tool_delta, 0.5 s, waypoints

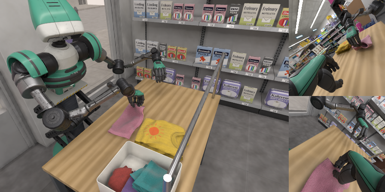R -69 599 821, 2 100 2, 44 -3 90, 1, tips 16 40 122, 21 56 125, 4 57 125, -13 54 122, -27 55 109. L 80 549 1031, 4 91 -41, -12 42 90, 32, tips 15 -23 124, 21 -70 125, 4 -71 125, -12 -72 121, -28 -73 109. Base. Camera 666, -1 55 84, 100 2 0

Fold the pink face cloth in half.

R500470475484500500499t500506499i500496499m500498499r500499500l500499500 Lt500500500i500500500m500500500r500500500l500500500 B500500500
